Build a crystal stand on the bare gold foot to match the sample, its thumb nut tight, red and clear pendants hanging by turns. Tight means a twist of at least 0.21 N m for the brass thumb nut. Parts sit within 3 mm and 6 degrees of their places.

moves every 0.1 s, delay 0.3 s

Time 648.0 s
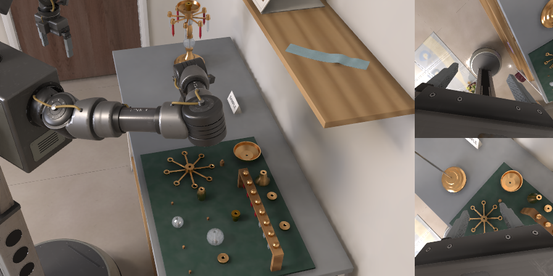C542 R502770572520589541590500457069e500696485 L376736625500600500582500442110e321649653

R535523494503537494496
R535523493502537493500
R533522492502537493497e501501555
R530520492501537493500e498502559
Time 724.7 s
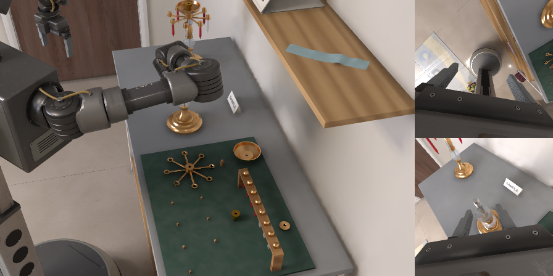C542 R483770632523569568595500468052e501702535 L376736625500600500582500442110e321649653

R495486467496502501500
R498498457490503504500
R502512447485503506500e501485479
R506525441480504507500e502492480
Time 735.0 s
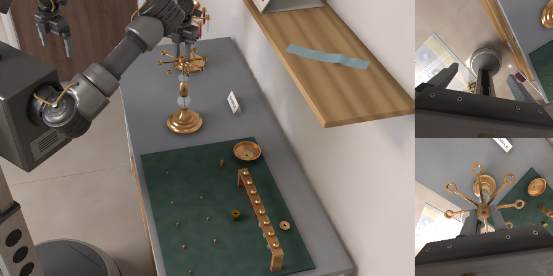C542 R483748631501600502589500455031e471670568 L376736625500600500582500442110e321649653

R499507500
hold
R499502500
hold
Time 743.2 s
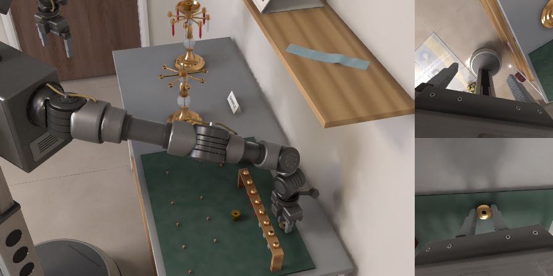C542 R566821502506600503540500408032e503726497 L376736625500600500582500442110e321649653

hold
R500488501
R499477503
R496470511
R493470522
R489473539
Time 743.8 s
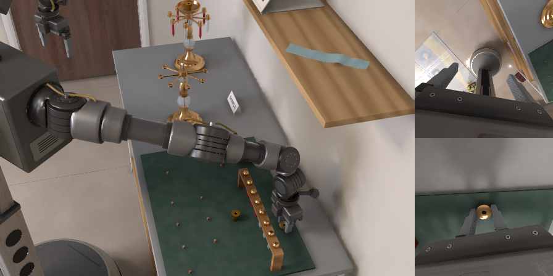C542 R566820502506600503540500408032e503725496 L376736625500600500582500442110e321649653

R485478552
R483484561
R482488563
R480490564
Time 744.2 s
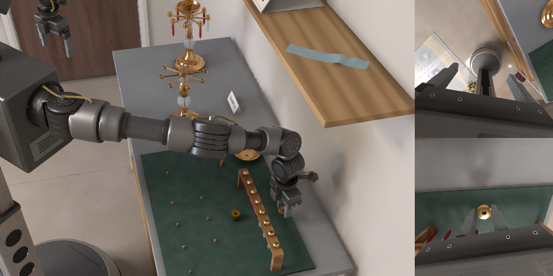C542 R564808510507600503539500408032e503717493 L376736625500600500582500442110e321649653

R479489563
R476486562500499500500e502490531
R473483560e498489532
R470479555e499487527
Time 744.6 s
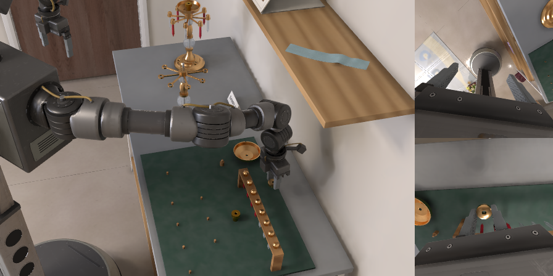C542 R557803535506600503540500408032e505713501 L376736625500600500582500442110e321649653

R467475552e497482527
R464470547e496476523
R461467542e495473521
R460463540e493470521
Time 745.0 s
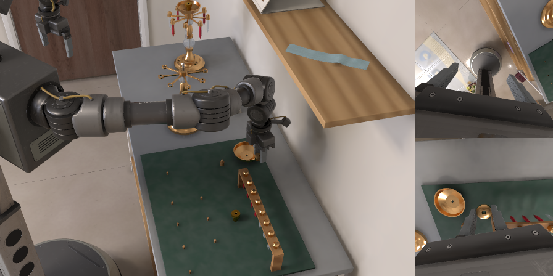C542 R547796559507600503540500409032e505709514 L376736625500600500582500442110e321649653

R460463539e490466525
R460463538e488468526
R460461539e485467529
R461462539e482467531
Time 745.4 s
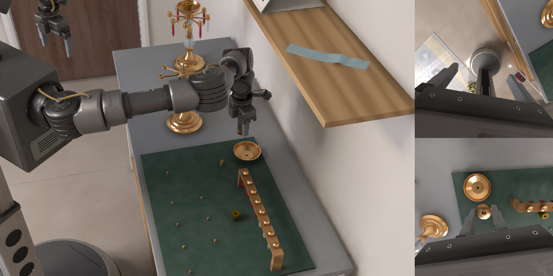C542 R533783578507600503540500409032e503698523 L376736625500600500582500442110e321649653

R461461539e478465533
R461462540e475467534
R460464541e471469536
R460469543e470476538
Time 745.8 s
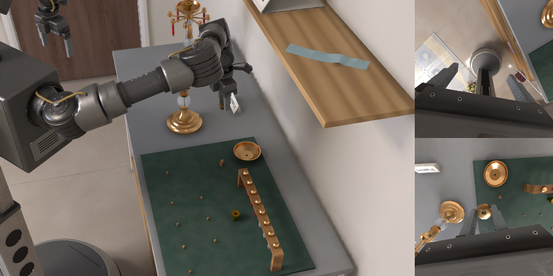C542 R517768593507600503540500409032e497685534 L376736625500600500582500442110e321649653

R458474544e468481539
R458481545e465484540
R459488543e464489539
R466494536
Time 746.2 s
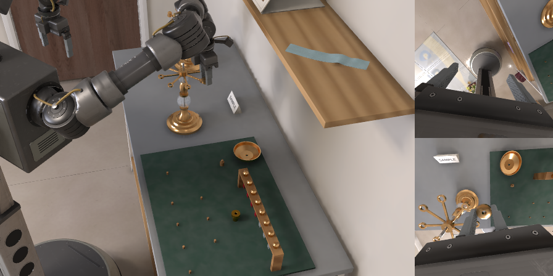C542 R501754610507600503540500409032e487673549 L376736625500600500582500442110e321649653

R476498526
R488500514
hold
hold
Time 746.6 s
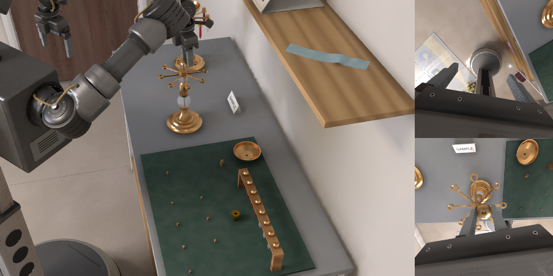C542 R486748627507600502540499409032e473668564 L376736625500600500582500442110e321649653

hold
hold
hold
hold
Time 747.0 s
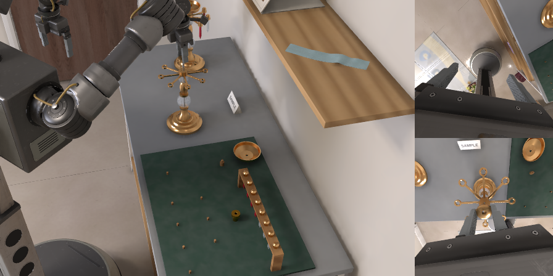C542 R483748631506600503540500409032e471669568 L376736625500600500582500442110e321649653

R500500500
hold
hold
hold
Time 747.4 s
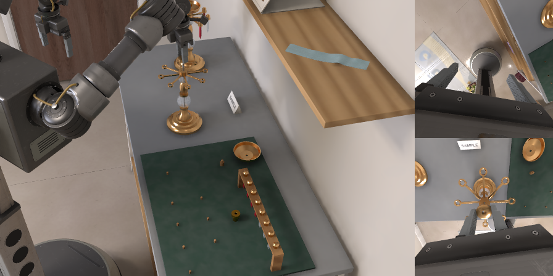C542 R483748631506600503541500409032e471669568 L376736625500600500582500442110e321649653

R500504500
R500508500
R500511500
R500509500
R500506500
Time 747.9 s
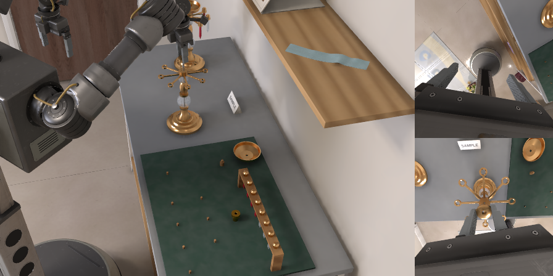C542 R483749631506600503541500409032e471669568 L376736625500600500582500442110e321649653

hold
hold
hold
R500508500
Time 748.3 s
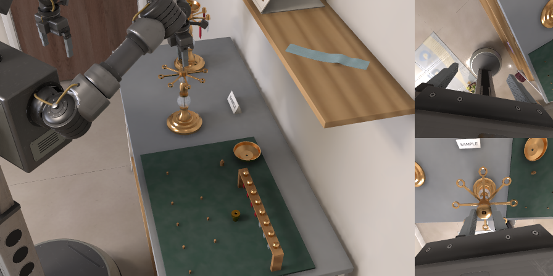C542 R483752631506600503540500409032e472672568 L376736625500600500582500442110e321649653

R500515500
R500518500
R500513500
R499508500
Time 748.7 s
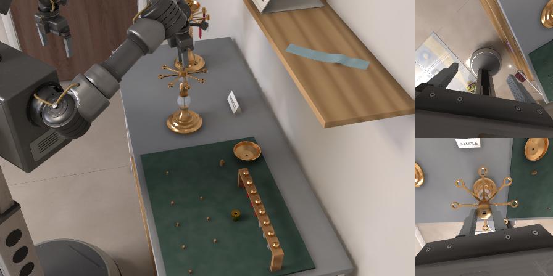C542 R483755631506600503540500409032e473673568 L376736625500600500582500442110e321649653

R499502500
hold
hold
hold
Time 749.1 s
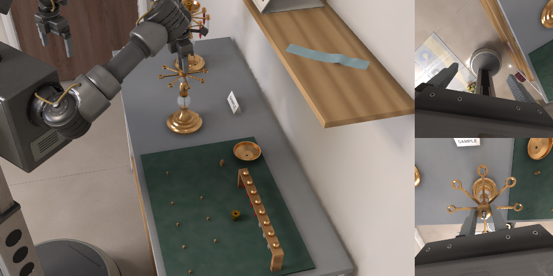C542 R483759631506600503540500409032e474675569 L376736625500600500582500442110e321649653

R500500500500500500517
hold
hold
hold
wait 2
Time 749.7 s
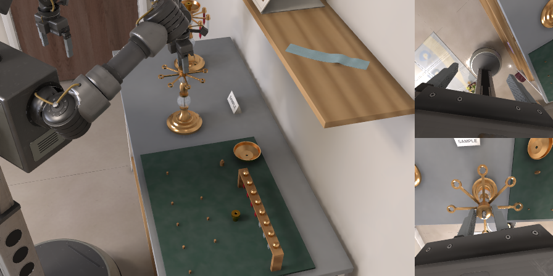C542 R483759631506600503540500409044e474675569 L376736625500600500582500442110e321649653

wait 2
R500489499
R501478497500499500510
R507471492501498499500
R516473483501497498520
R528481474501496497500
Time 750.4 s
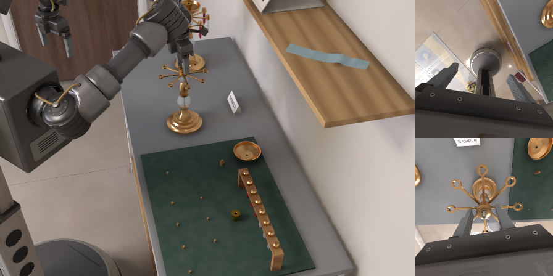C542 R483758631506600503540500409049e474675568 L376736625500600500582500442110e321649653

R537490466501496497500
R543505460e526498461
R544517458500499500497e527505463
R542528459500500501500
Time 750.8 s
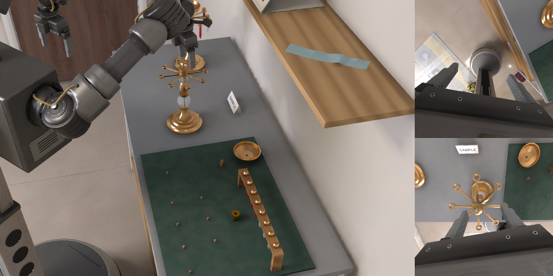C542 R489747625509600504544500410072e476668561 L375736625500600500582500442110e321649653

R539534461500500500504
R537542465500500499500e528531470
R535547469501498497520e527538472
R533551474503497496500e526544472
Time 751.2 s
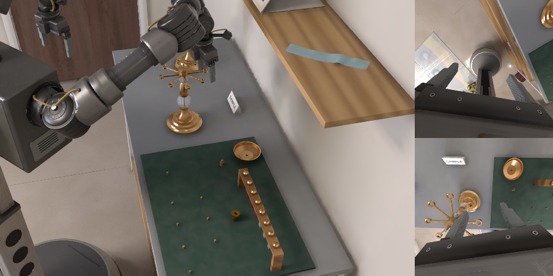C542 R506753608509599505546500411069e487670546 L376736625500600500582500442110e321649653

R532553477503496494517e522544472
R531554479504496494500e518544474
R530554480504495494507e514541476
R530553480503496495500e510537481
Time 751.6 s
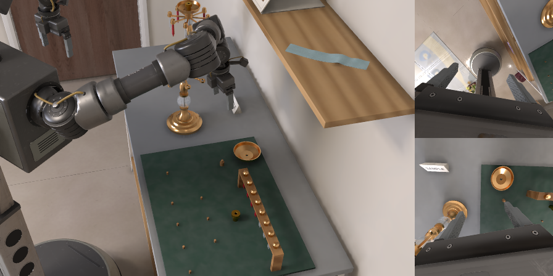C542 R520771595512599507548500412089e497684534 L376736625500600500582500442110e321649653

R528549482503497495500e507536485
R523540486502498497500e505532488
R517529491e503524493
R510514496e501510498
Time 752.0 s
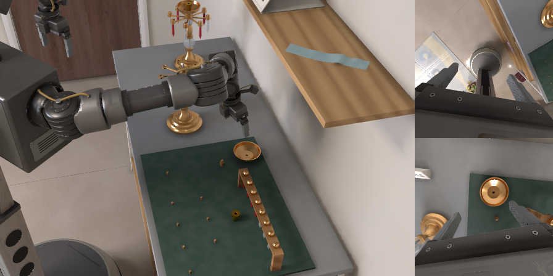C542 R533795586520597512554500416108e503704524 L376736625500600500582500442110e321649653

Re500504500
hold
hold
hold
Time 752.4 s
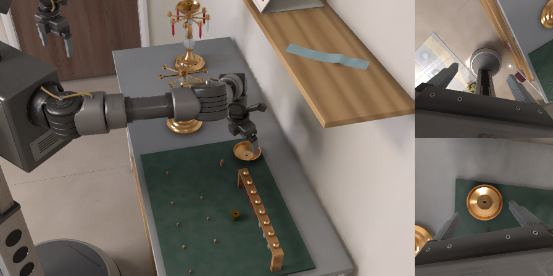C542 R539806582521597514555500416108e504710522 L376736625500600500582500442110e321649653

hold
R501510502
R503519503
R503524503
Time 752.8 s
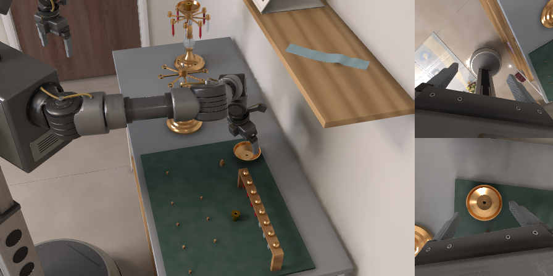C542 R539805582521597514555500416108e504710522 L376736625500600500582500442110e321649653

R504521503
R504518502
R503515502
R501508501
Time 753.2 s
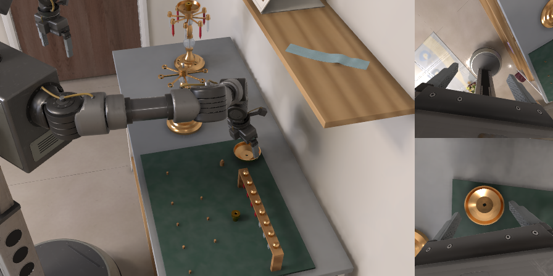C542 R540812583521597514555500416108e504714525 L376736625500600500582500442110e321649653

hold
R500500500
hold
R500500500500500500460
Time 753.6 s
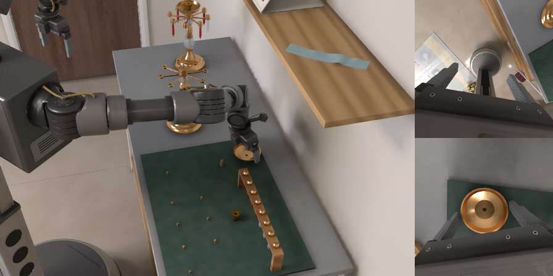C542 R541818584521597514555500416108e503718527 L376736625500600500582500442110e321649653

R500500500500500500460
R500500500500500500460
hold
R500499500500500499460
R500499500500500499490
R500499500500500500490
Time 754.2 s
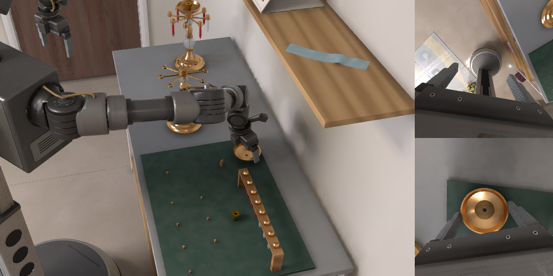C542 R542818584521597514555500416096e503718527 L376736625500600500582500442110e321649653

R500500500500500500490
hold
hold
hold
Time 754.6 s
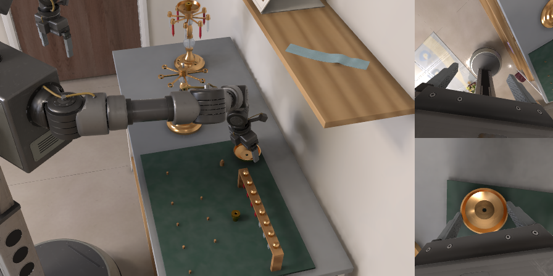C542 R542818584522597514555500416096e503718527 L376736625500600500582500442110e321649653

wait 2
R499487500
R498473501
R493456505
R486447509500500501500e500466496
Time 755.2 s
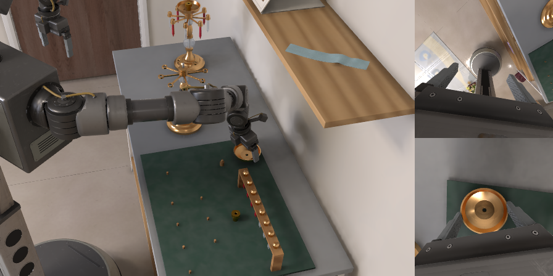C542 R542817584522597514555499416096e503717527 L376736625500600500582500442110e321649653

R480441513
R476440516
R473441519
R472441520
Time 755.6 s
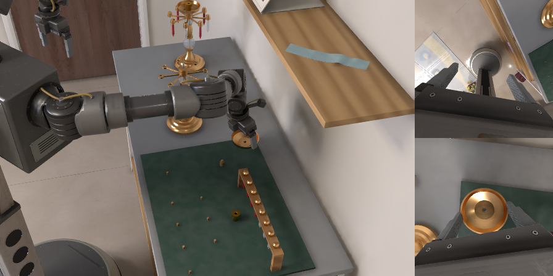C542 R537797587522597515555500416096e503705524 L376736625500600500582500442110e321650653

R471442521
R470444521e488462516
R467445524500500500500e483456521
R465448526e478453523
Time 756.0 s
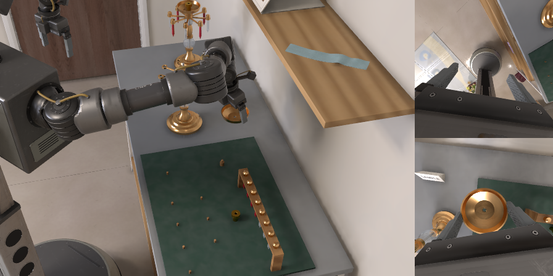C542 R528777594522597514555500416096e502696526 L376736625500600500582500442110e321649653

R462454529e476461527
R459460533e473465531
R455470537e470471536
R453478541e469478539
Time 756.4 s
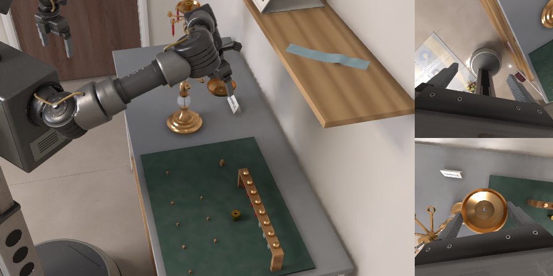C542 R515755604522596515555500416096e496679533 L376736625500600500582500442110e321649653

R453488541e470488541
R455495539
R462502531
R474504522
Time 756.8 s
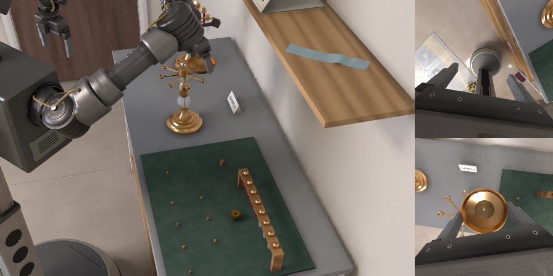C542 R497744619522597514555500416096e485668547 L376736625500600500582500442110e321649653

R487503511
R496501504
hold
hold
